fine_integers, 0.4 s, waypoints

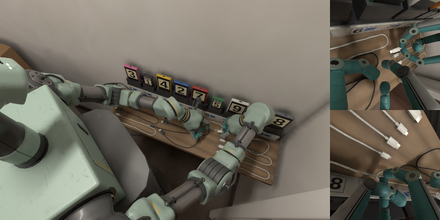R 572 -113 845, -19 27 -94, -54 77 33, 12, tips 0 28 99, 7 0 140, -8 1 141. L 516 -50 858, 53 -43 -73, 56 -47 68, 9, tips 0 0 147, 16 -9 109, -17 -10 108. Base. Camera 180 -252 1705, 25 41 -88, 80 -59 -5
57181,-11333,84469,9069,-28654,-4833,1230,0,2758,9903,696,49,14009,-780,116,14053,51566,-5002,85839,22055,10277,4138,948,0,12,14706,1636,-943,10851,-1663,-963,10810,0,0,0

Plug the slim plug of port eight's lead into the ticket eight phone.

58586,-9162,86399,14650,-27846,-1803,0,0,2720,9946,-200,19,13519,132,85,13565,51499,-5100,85808,22058,10275,4137,956,0,15,14711,1648,-977,10891,-1693,-1003,10842,-2,4,4
